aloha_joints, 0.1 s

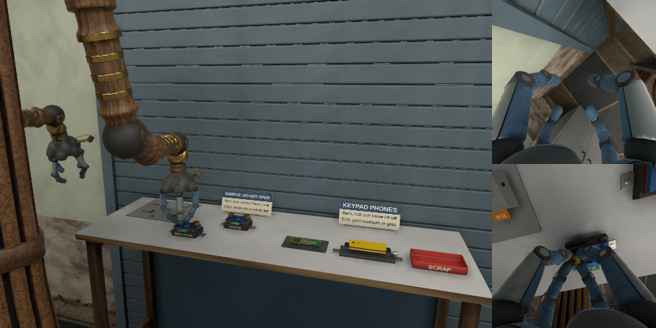R joints 12 7 -48 79 5 -84 162, 500 4 52, 0 0 -100, -60 -80 0, 19, tips 0 -19 179, 20 0 179, 0 20 178, -19 0 178. L joints -9 -33 32 118 2 -66 98, 349 534 169, 30 33 -89, 43 -88 -19, 80, tips 0 50 179, 50 0 179, 0 -49 179, -50 0 178. Torso joints 706. Base. Camera -328 -1056 571, 73 65 -23, 66 -75 0
[-0.160, -0.571, 0.552, 2.057, 0.041, -1.153, 1.715, 0.41, 0.000, 0.050, 0.179, 0.050, 0.000, 0.179, 0.000, -0.049, 0.179, -0.050, 0.000, 0.178, 0.204, 0.115, -0.830, 1.383, 0.083, -1.460, 2.832, 0.10, 0.000, -0.019, 0.179, 0.020, 0.000, 0.179, 0.000, 0.020, 0.178, -0.019, 0.000, 0.178, 0.706, 0.000, 0.000, 0.000]

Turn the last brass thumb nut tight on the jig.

[-0.161, -0.571, 0.552, 2.056, 0.041, -1.153, 1.715, 0.41, 0.000, 0.050, 0.179, 0.051, 0.000, 0.179, 0.000, -0.050, 0.179, -0.049, 0.000, 0.179, 0.207, 0.116, -0.834, 1.383, 0.084, -1.462, 2.772, 0.11, 0.000, -0.020, 0.179, 0.021, 0.000, 0.179, 0.000, 0.022, 0.178, -0.019, 0.000, 0.178, 0.706, 0.000, 0.000, 0.000]
